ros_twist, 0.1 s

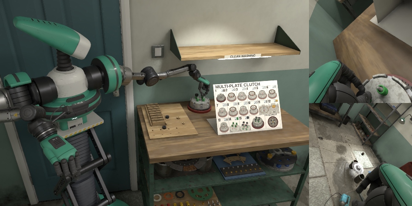R 488 -203 276, 13 2 -99, 97 21 13, 5, tips 15 32 125, 16 61 126, 7 43 74, -10 40 66, -21 39 59. L 142 901 103, 0 0 -100, -59 -81 1, 0, tips 24 -37 122, 16 -56 124, 7 -44 63, -10 -42 56, -22 -41 51. Base. Camera 1077 -386 801, -67 59 -44, 66 75 0

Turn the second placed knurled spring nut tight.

right_twist: {linear: {x: 0.000, y: 0.000, z: 0.000}, angular: {x: 0.00, y: 0.00, z: 0.00}}
right_gripper: {position: 0.005}
right_thumb: {thumb_x: 0.000, thumb_y: 0.000, thumb_z: 0.000}
right_index: {index_x: 0.000, index_y: 0.000, index_z: 0.000}
right_middle: {middle_x: 0.000, middle_y: 0.000, middle_z: 0.000}
right_ring: {ring_x: 0.000, ring_y: 0.000, ring_z: 0.000}
right_little: {little_x: 0.000, little_y: 0.000, little_z: 0.000}
left_twist: {linear: {x: 0.000, y: 0.000, z: 0.000}, angular: {x: 0.00, y: 0.00, z: 0.00}}
left_gripper: {position: 0.000}
left_thumb: {thumb_x: 0.000, thumb_y: 0.000, thumb_z: 0.000}
left_index: {index_x: 0.000, index_y: 0.000, index_z: 0.000}
left_middle: {middle_x: 0.000, middle_y: 0.000, middle_z: 0.000}
left_ring: {ring_x: 0.000, ring_y: 0.000, ring_z: 0.000}
left_little: {little_x: 0.000, little_y: 0.000, little_z: 0.000}
cmd_vel: {linear: {x: 0.001, y: 0.002}, angular: {z: 0.01}}
